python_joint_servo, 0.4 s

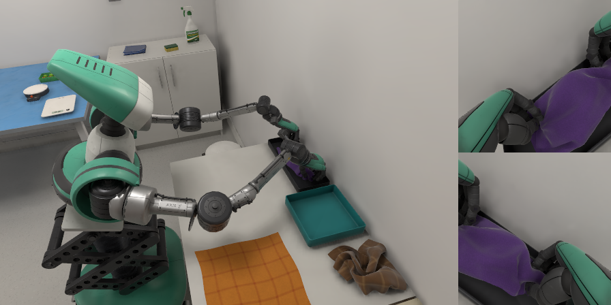R joints 97 24 -65 59 59 -62 28, 778 -113 25, 0 15 -99, 99 12 2, 13, tips 15 34 124, 21 61 125, 4 64 125, -13 58 122, -28 59 109. L joints 88 10 -41 56 37 -72 24, 776 64 28, 0 -14 -99, -99 12 -1, 0, tips 16 -54 119, 26 -56 126, 3 -53 125, -12 -49 122, -27 -50 110. Torso joints 88. Base. Camera 331 -846 802, 15 77 -63, 97 -24 -5
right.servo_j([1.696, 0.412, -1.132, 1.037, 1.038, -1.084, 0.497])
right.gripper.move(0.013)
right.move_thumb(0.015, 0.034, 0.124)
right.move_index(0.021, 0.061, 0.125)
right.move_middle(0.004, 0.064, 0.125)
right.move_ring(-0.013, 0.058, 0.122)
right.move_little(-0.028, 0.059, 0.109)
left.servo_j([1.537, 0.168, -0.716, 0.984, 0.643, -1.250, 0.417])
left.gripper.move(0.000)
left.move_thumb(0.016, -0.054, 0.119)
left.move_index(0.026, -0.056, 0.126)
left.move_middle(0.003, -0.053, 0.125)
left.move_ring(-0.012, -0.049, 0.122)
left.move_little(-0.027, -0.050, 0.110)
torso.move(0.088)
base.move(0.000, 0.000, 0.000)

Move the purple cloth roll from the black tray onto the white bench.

right.servo_j([1.692, 0.409, -1.134, 1.032, 1.037, -1.080, 0.497])
right.gripper.move(0.000)
right.move_thumb(0.016, 0.039, 0.123)
right.move_index(0.021, 0.058, 0.124)
right.move_middle(0.004, 0.061, 0.124)
right.move_little(-0.028, 0.060, 0.109)
left.servo_j([1.535, 0.172, -0.715, 0.994, 0.643, -1.257, 0.420])
left.move_thumb(0.018, -0.059, 0.115)
left.move_index(0.021, -0.045, 0.121)
left.move_middle(0.004, -0.051, 0.123)
left.move_ring(-0.013, -0.054, 0.122)
left.move_little(-0.028, -0.055, 0.110)
